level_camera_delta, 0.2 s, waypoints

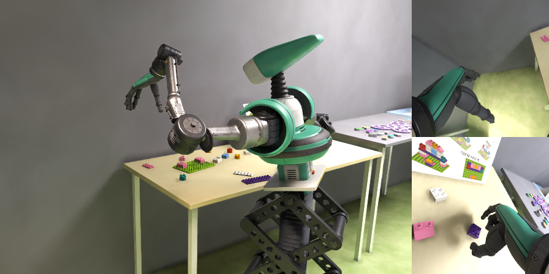R 656 638 2319, 0 100 0, 16 0 99, 44, tips 15 6 120, 15 87 121, 6 43 74, -10 40 66, -22 39 60. L -211 264 1448, 0 100 0, 91 0 -40, 96, tips 15 12 123, 21 -106 124, 4 -106 125, -13 -107 122, -28 -104 102. Base. Camera 1428, 0 25 97, 100 -2 0

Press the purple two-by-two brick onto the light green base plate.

R499514501500500500494t500505492i500495493m500500499r500500500l500500500 L500500500 B500500500
